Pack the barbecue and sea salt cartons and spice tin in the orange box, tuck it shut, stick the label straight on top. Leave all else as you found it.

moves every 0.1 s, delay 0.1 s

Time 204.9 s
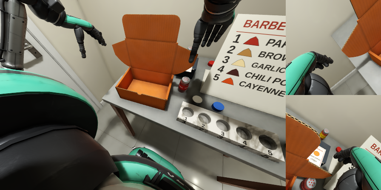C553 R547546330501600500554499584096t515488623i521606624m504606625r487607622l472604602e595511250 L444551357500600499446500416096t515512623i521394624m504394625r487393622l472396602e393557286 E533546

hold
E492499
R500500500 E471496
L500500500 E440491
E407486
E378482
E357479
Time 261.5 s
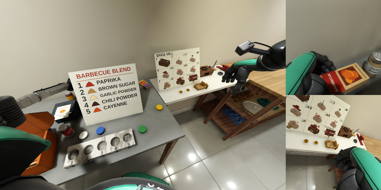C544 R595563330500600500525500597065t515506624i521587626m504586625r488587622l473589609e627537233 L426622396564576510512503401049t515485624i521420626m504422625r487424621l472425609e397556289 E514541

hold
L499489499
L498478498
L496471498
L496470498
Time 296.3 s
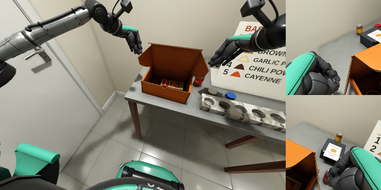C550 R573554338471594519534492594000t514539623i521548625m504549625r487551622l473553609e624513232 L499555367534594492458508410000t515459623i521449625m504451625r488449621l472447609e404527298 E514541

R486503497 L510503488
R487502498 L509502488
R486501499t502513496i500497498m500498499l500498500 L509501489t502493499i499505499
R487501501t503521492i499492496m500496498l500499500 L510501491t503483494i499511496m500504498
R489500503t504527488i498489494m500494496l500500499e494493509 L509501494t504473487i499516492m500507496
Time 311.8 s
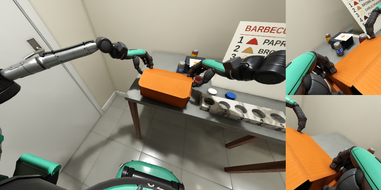C550 R558572333465592520488474596041t515519625i521574625m504576626r487576622l472578609e625518231 L507572353540591492428526436042t515481625i521425626m504423625r488424622l472422609e400537294 E514541

Ri500502500 Li501499500
hold
Rm500498499 Li500499500m500503500
Lm500504500
R500499501t500505500i500495500m500499500r500495500l500495500 L501500501t500497500i500501500m500501500r499506499l500505500
R502495504500501500500e498493502 L502497505t500492498i500504499m500502499l500506500
R504491507500502500500t500502500i500499500r500495500l500495500e498492502 L504493510500501500500
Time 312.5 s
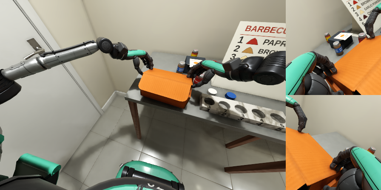C550 R558573333465592519488475596038t515521625i521573625m504575625r487573622l472575609e625518231 L507573353539592491427525436040t515480625i521425625m504424625r487427622l472425609e400537294 E514541

R506488510t500509498i500496499m500496499r500499500l500498500 L506488515500502500500t500495499m500501500
R507488512499501499500t500507498i500497499r500497500l500496500 L506487517500502501500t500497500i500502500m500501500r500502500l500501500
R508486514t500507499i500496500 L506486517499502501500t500505501i500498501m500502501r500497500l500496500e514493511
R508488513498500500500i500498500m500498500r500501500l500501500 L504488515499501502500i500498501
R507490511497499500500t500503500i500498500m500498500 L503489513499500502500
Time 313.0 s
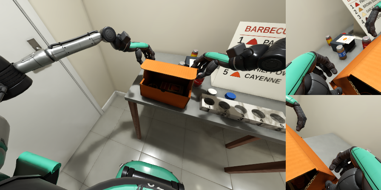C549 R562567339467592519490476597025t515530623i521568625m504572624r487568622l472570609e624515233 L510568361537592489425523438033t515476624i521428625m504427625r487429621l472426609e406536299 E514541

R507493511t500494501i500502500m500499501 L497493509501499500500
R508496516 L484497505505496497500
R508500523498503500500 L471501500510491493500
R507501530496508501500 L463504495515487490500
R504502529494511501500 L466505489517486489500
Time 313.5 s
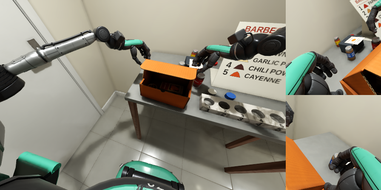C549 R566565348467593516492480598030t515525624i521570625m504570625r487571622l472572609e621514239 L502565364543590501432533434036t515479624i521427626m504427626r487426621l472424609e402536296 E514541

R500502520494511501500e486488519 L478504486514489491500
R498502511494511501500 L489503485511493493500
R498502508494511501500 L493504486509494495500
R498502508494511501500 L493504487509493495500
R496502508495511501500 L492505488509493495500
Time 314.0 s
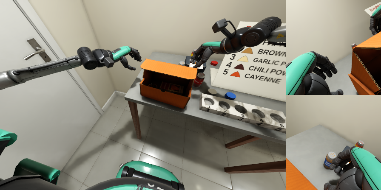C549 R566566356467594512512492599031t515524624i521570625m504570625r487571622l472572609e614509249 L493567359553580529450557434037t515479624i521427626m504427626r487426621l472424609e387537280 E514541

R495502507495510501500 L491505488509493495500
R496502507494510501500 L491504488509493495500
R497502507494510501500 L492504488509493495500e494510484
R497502507494510501500 L493504488509493495500e495508486
R497502507494510501500 L493504488509493495500e496506488
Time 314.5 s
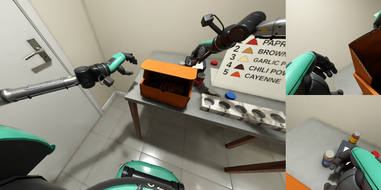C550 R564567360466594508530502595031t515524624i521570625m504570625r487571622l472572609e609506255 L489569353555569548464571439037t515479624i521427626m504427626r487426621l472424609e383542270 E514541

R497502506495508501500 L494502490509494495500
R498501503 L497502494
hold
R500499500
hold
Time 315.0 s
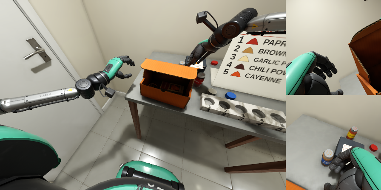C550 R563567362466594506538508592031t515524624i521570625m504570625r487571622l472572609e605505259 L486569350554561558472578444037t515479624i521427626m504427626r487426621l472424609e381543267 E514541

R500498500 L500498499
R500492500e503501499 L500492499e500498497
R500482499e505501498 L500484499501500500500e501496494
R501474499501501499500e504496497 L500476499e502494492
R501472498e502493497 L500472499e502493492
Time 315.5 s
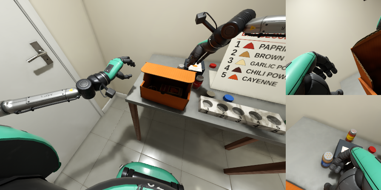C549 R564567363466594506538508592031t515524624i521570625m504570625r487571622l472572609e606510260 L487569351554561558472578444037t515479624i521427626m504427626r487426621l472424609e382547267 E514541

R500471499e500491498 L499471499e502493492
R500476500e499491498 L500476500e502494493
R501481501e499491499 L500481501e503495494
R500483501e498490499 L500482501e504495494
R500482500e498489499 L500482500e504495493
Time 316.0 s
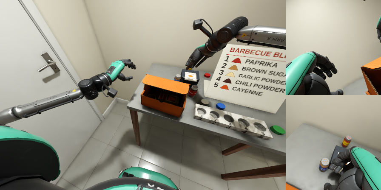C546 R565566368467594507539507592031t515524624i521570625m504570625r487571622l472572609e608516263 L488569356555561558472578444037t515479624i521427626m504427626r487426621l472424609e384555268 E514541

R500480500e498490499 L500480499e505496493
R500482500e498492500 L500482500e506499492
R501488501e498494500 L500488501499500500500e508503491
R501495501500500501500e499500500 Le508507492
hold
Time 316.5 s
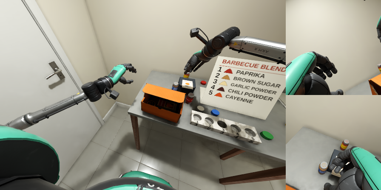C544 R566570372467594507539507592031t515524624i521570625m504570625r487571622l472572609e607525267 L489572360555561557472578444037t515479624i521427626m504427626r487426621l472424609e388566268 E514541

R501502500
hold
hold
R496506501t500502500i500499500m500497500r500496500l501497500 L500500495503494500500t500498501i500503500m500502500r500502500l500503500
R493515502t500504500i500496500m500495500r500494500l501495500 L501501491507488501500t500495499m500502499
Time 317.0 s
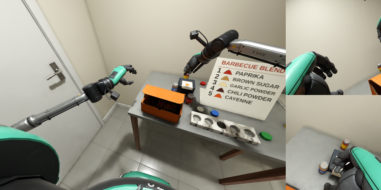C544 R566571372466594507539508592030t515524624i521570625m504570625r487571622l472572609e608526267 L489573360554561558472578444036t515479624i521427626m504427626r487427621l472424609e389568267 E514541

R490526504m500495500 L501502487510481501500t500498500m500502500
R488531506i500496500l500498500 L501502485512477502500
R486535506t500505499m500498499 L501502484513474502500
R487534506500500500500t499500500i500499500m500499500 L503503483514474501500e562549459
R487533506t500504499i500498499m500498499 L507504476514477501500e558535457
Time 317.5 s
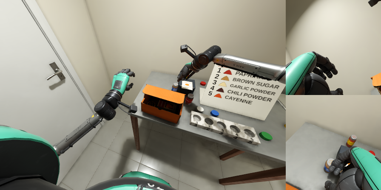C544 R560586375466594506539508592019t515530624i521565625m504564625r487565622l473568609e604531271 L489574354525548584490588453032t515477624i521430625m504430625r487428621l472427609e406592252 E514541

R488531506t501511497i500494498m500497499 L513505467514482501500e542520461
R490524504t500501500i500500501m499500500 L521505458511495500500
R493517503t500503499i500499500m500499500 L529506453508509499500
R496508502t499492502i500503501m500502501 L537507457505516499500
R498502501 L544507464504517499500
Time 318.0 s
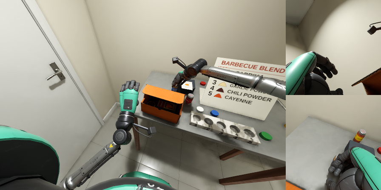C544 R555599377466594506538508592012t515535622i521562625m504563625r487565622l473568609e599538275 L498576335516531594496595470032t515477624i521430625m504430625r487428621l472427609e421601235 E514541

L548506474504516499500
Rm500501500 L547504482503515499500
L537503489502512500500
Ri500501500 L525502493502509500500
L513501496
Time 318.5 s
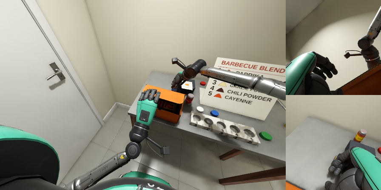C544 R555600377466594506538508592021t515529624i521564625m504565625r487565622l473568609e598538275 L520578324538525589491597477032t515477624i521430625m504430625r487428621l472427609e422602238 E514541

hold
hold
hold
Le495498508
Le488495524
Le483491537
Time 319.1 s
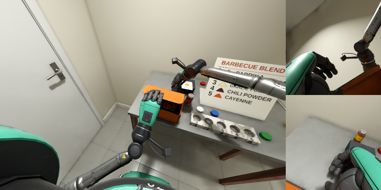C544 R555599377466594506538508592021t515529624i521565625m504565625r487565622l473568609e598538275 L522578323540524588490597478032t515477624i521430625m504430625r487428621l472427609e422602241 E514541

Le484489542
Le487486542
L500499500e489485540
Le492483539
Le495482538
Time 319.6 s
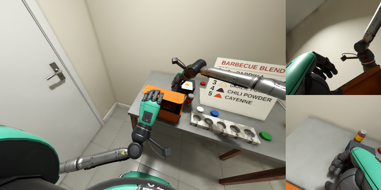C544 R555599377466594506538508592021t515529624i521565625m504565625r487565622l473568609e598538275 L522578323540524588490597478032t515477624i521430625m504430625r487428621l472427609e415596262 E514541

Le497481536
Le499480535
Le501479534
L500499501e503478532
L500499501499500500500e505478530
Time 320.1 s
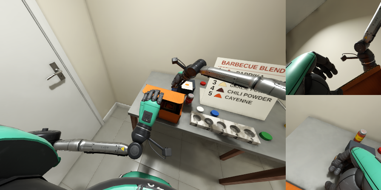C544 R555599377466594506538508592021t515529624i521565625m504565625r487565622l473568609e598538275 L522578323541524588490597478032t515477624i521430625m504430625r487428621l472427609e414586281 E514541

Le507477529
Le509476528
Le510477526
hold
hold
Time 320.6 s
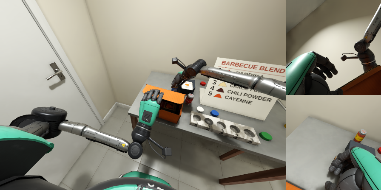C544 R555599377466594506538508592021t515529624i521565625m504565625r487565622l473568609e598538275 L522578323541524588490597478032t515477624i521430625m504430625r487428621l472427609e418574296 E514541

hold
hold
hold
R496505501 L501504502503500499500t500497500i500505500m500505500r500504500l500505500
R491511502 L502509504507500497500t500496500e507503502
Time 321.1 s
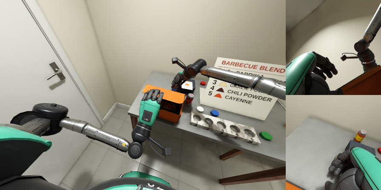C544 R555599377466594506538508592021t515529624i521565625m504565625r487565622l473568609e599538275 L522578323541525588490597477032t515477624i521430625m504430625r487428621l472427609e418573297 E514541

R484518504 L504511505509500496500t500496500i500506500m500506500r500504500l501505500e511504502
R480521505 L505510507509500496500t500496500i500506500m500506500r500504500l501506500
R481520504 L505507511508500497500t500496500i500506500m500505500r500504500
R485518502 L506504513506500498500t500496500i500506500m500506500r500504500l500505500
R490511500 L506501512505500498500t500496500i500506500m500506500r500504500l500505500
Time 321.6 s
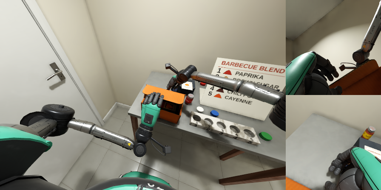C544 R547608379466594506538508592021t515529624i521565625m504565625r487565622l473568609e592542279 L524582326542510590496600491017t515471624i521439626m504439626r487435621l473436609e423575297 E514541

R493506498 L505500509504500498500t500496500i500506500m500506500r500504500l500505500
R496502498 L502501505t500496500i500506499m500506499r500504500l500505500
R497502498 L500502501501500499500t500496500i500505499m500506499r500504500l500505500
L499503499501500500500t499496500r500504500l500505500
L500503499501500500500t499496500m499500500r500505500
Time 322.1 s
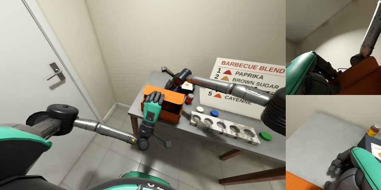C544 R544612379466594506538508592021t515529624i521565625m504565625r487565622l473568609e590544280 L526583331542503591499600497003t516465624i521447625m504447625r487441621l472443609e426576298 E514541

L500505500t500494498i499503499m500501499r500508500l500506500
L500508501t502483493i499509496m500505497r501509500
Rt500499501 L500510502t504474488i498515493m501509495
L501511502t504472486i498516492m501509495r501505498
L501510502m501509496r501506497
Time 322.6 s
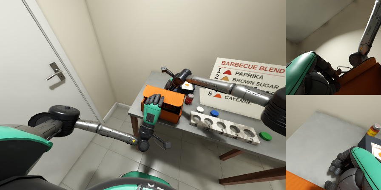C544 R544612379466594506538508592020t515529624i521565625m504565625r487565622l473568609e590544280 L526586331542502591499600498000t515462624i520449625m504448625r487449622l472451610e427577297 E514541

L501508502
Li494513494r501503498
Rt501497500 Lt502470486r501503499
hold
Rt500496500 Li499515493r500503498
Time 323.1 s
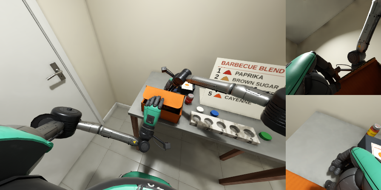C544 R544612379466594506538508592019t515531624i521565625m504565625r487565622l473568609e590544280 L526589331542501591500600499000t516463624i521449625m505448625r488450622l472451609e428579297 E514541

L500502503t503478491i500512495m500507497r500503498
Rt500495501 L500503502495500502500t501492498i501504499m500502499r500501500
L500504501491500503500t500501500i502500500m500499500r500500501l500499500e495497502
Rt500495501 L500505500487500505500t500501500i501499500m500499500r500499500l500498500e492496501
Rt500495501 L500507499485500506500t500500499i500498499m500499500r500498500l500497500e490496499
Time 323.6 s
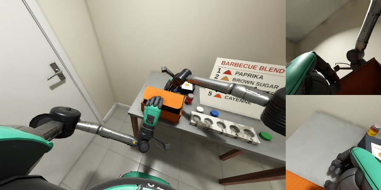C544 R544612379466594506538508592019t515530624i521565625m504565625r487565622l473568609e590544280 L526589331542506591497600494002t515465624i519448625m505447625r487449622l472451609e427578297 E514541

Rt500495501 L499509498483500507500t500499499m500499500r500497500l500497500e490496498
L499511498482500508500t500501499i500493500m500494500r500491501l500493500
Rt500495501 L500513499481500509500t500506499i501487500m500491500r501485499l500485500
L501514501481500508500t500512499i501483500m500486499r501482499l500481500
L502512505481500508500t500519499i501480500m500482498r501482499l500478500
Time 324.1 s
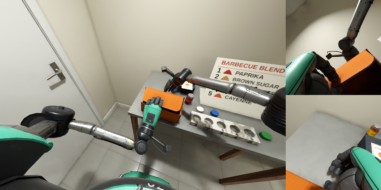C544 R544612379466594506538508592020t515530624i521565625m504565625r487565622l473568609e590544280 L526595329538537585484593467020t515473624i520439625m504437626r487439623l472442609e422576296 E514541

R499499499t500495500 L503510508482501508500t500517500i501484500m500477498l500484500e497491505
R499490498 L504506508484501507500t500508500i501489500m500482498r500490500l501490500
R497481496500499499500 L504504508487500506500t500501500i501493500m500495500l500494500
R494475487499498498500t499494501 L503502506490500504500i500495501m500504502l500496500
R489474477497497497500 L502502505493500503500t500498500
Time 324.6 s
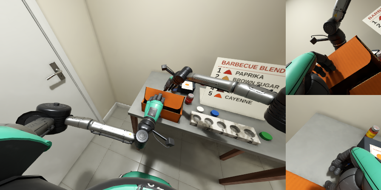C544 R544609379466594506538507592020t515529624i521565625m504565625r487565622l473568609e591542279 L527600331533563571474578443061t515491624i521418625m504411623r488419622l473418610e421573298 E514541

R489478477495496496500
R491483482495496496500
R495491490496497497500
Li500500499
hold
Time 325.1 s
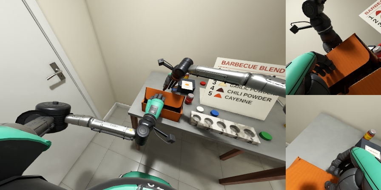C544 R539598369472596499533511594021t515529624i521565625m504565625r487565622l473568609e595535278 L527601332530569566471572437058t515489624i521415626m504417625r488417622l472415610e421572299 E514541

Li499500500
Rt499495501
R498500499499497499500 L501503502498498501500
R495499498497492496500 L503508502497495502500
R493499495495490494500t499496501 L503512500496495502500i500499500
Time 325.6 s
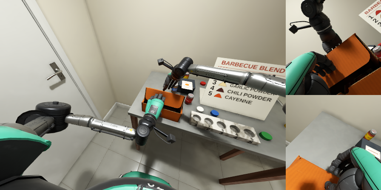C544 R539598369473596497532512594022t515528624i521565625m504565625r487565622l473568609e594535278 L528602332529570565471571436057t515489624i521417625m504417625r488417622l472415610e422573299 E514541

R493501491494492493500 L500515498495497502500
R493504487494493492500 L498515494
R493506485494493492500t500497501 L496514492e500503498
R493508485494493492500 L496509492i501499500m499499500
R493510486495494492500 L497502493i501498500
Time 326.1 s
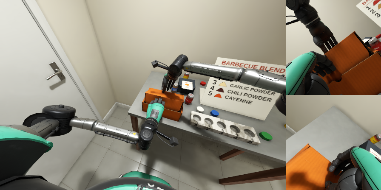C544 R536598364485598486521517596020t515529624i521565625m504565625r487565622l473568609e590533280 L527608330525574562472567431056t515489624i521418625m504418625r488417622l472415610e424576297 E514541

R494511488496495494500 L497495491
R496509491 L495489488m500499500
R498509493 L495484486501500499500
R499509494t500500499 L495480486502500499500i500501500
R499511496t500503499 L496481488502500499500
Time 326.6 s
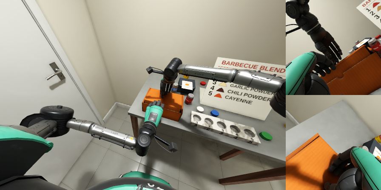C544 R534603358496597478515522596024t515525626i521565625m504565625r487565622l473568609e588533281 L525606324525574563473567431057t515489624i522417625m504417625r488417622l472415610e422576296 E514541

R499512498 L496485491502500500500e498496502
R500510498 L498491495
R500506499i501500501
hold
hold
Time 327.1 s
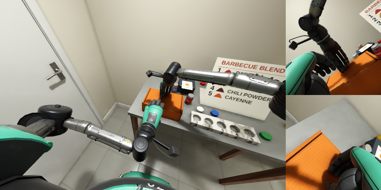C544 R534606357496598479515522596021t515528625i521563625m504564625r487565622l473568609e588534281 L523600320525572564473569433057t515489624i521417625m504417625r488417622l472415610e421575297 E514541

R501494497t500502500i500501501m500500501r500498500l500499500 L503494506496498501500t500501500i500499500r500499500l500499500
R504481495t500506500i500496501m500496501r500494500l500495500 L507490512493497502500
R515467492i500494500m500495500l500495500 L512489517491496503500
R526462485t500505500i500493500m500494500r500494500l500495500 L517492522490495504500
R542471474t500505500i500493500m500494500r500494500l500494500 L525495531487495504500e531495514
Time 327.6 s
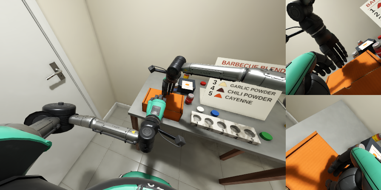C544 R537597354495597478515522596011t515533625i521559626m504560626r487559622l472563609e592531279 L527597325520579558474561425058t515490624i521417625m504417625r488416622l472414610e426574299 E514541

R553482467500500500500t500505500i500493500m500494500r500494500l500494500 L531496539486494504500e538493515
R559489464t500505500i500494499m500494499r500494500l500494500 L531497539486494504500e539493513
R558491462t500505500m500495500l500495500 L527499534488495503500e535494509
R555494458t500502499i500498499m500499499 L520500527491496502500e528494506
R552495454t501509497i499494498m500498499 L517499523493497501500
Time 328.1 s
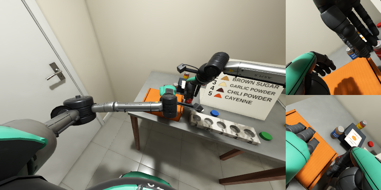C544 R564589336495598479515522596000t515540625i521551626m504552626r487551622l472554610e614526259 L541596343509592539478540411058t515490624i521417625m504417625r488416622l472414610e443572305 E514541

R547497449t502519492i499489496m500495498 L520499528491496501500
R543500446t503521491i498488495m500494498 L526500535488495502500
R538502448t502511496i499493497m500498499 L529500538487494502500
R533503454t501501500i499497499m500501500 L528501537488494502500
R523502465t501500500i501497499 L522500530491496501500
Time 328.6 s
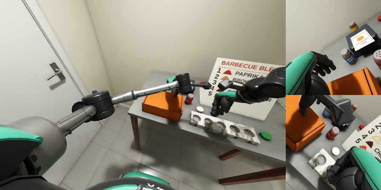C544 R586589310495598479515522596000t514544623i521551626m504550625r487551622l472553609e629530226 L553597359502598520485520403058t515490624i521417625m504417625r488416622l472414610e462567307 E514541

R514501477i500497499 L516500523493497500500e531481499
R506500488 L512500520494497500500e526478499
Rt501502499 L511500518495497500500e524478498
L507499511e515486499
hold
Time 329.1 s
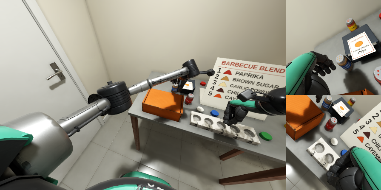C544 R591589301494597478515523596000t514542624i521551626m504551625r487551622l472553609e630532211 L562597369500600507491507401058t515490624i521416625m504417625r488416622l472414610e480556306 E514541

hold
hold
hold
hold
L500500501
L499500501
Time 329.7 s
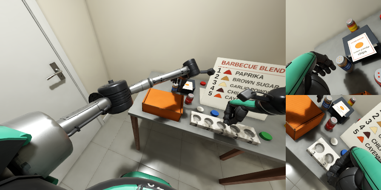C544 R591589301494597478515523596000t514542623i521551626m504551625r487551622l472553609e630532212 L562597370500600507491507401058t515490624i521417625m504417625r488416622l472414610e481555306 E514541

hold
hold
hold
hold
B505500500
B513500500
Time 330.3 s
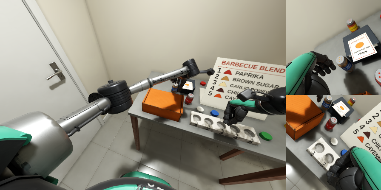C544 R591589301494597478515523596000t514542623i521551626m504551625r487551622l472553609e630532212 L561597370500600507491507401058t515490624i521417625m504417625r488416622l472414610e480555306 E514541

B521500500
B528500500
B533500500
B534500500
B533500500
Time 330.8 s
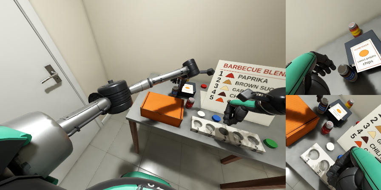C544 R591589301494597478515523596000t514542623i521551626m504551625r487551622l472553609e630532212 L561597370500600507491507401058t515490624i521417625m504417625r488416622l472414610e480555306 E514541

B530500500
B523500500
R500499499 B515500500
hold
hold
